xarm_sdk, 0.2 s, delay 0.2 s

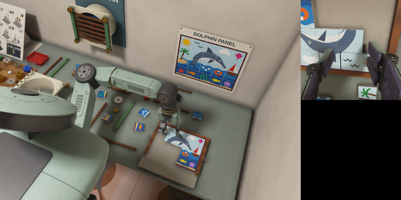R 564 -270 63, 0 -15 -99, -1 99 -15, 54. Base. Camera -91 -403 1040, 61 23 -76, 39 -92 4
arm.set_servo_cartesian([563.6, -269.9, 63.4, -171.1, 0.0, -179.7])
arm.set_gripper_position(385)
base.move(0.0, 0.0, 0.0)

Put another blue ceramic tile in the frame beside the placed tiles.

arm.set_servo_cartesian([650.7, -246.0, 68.9, -177.8, -0.2, -177.5])
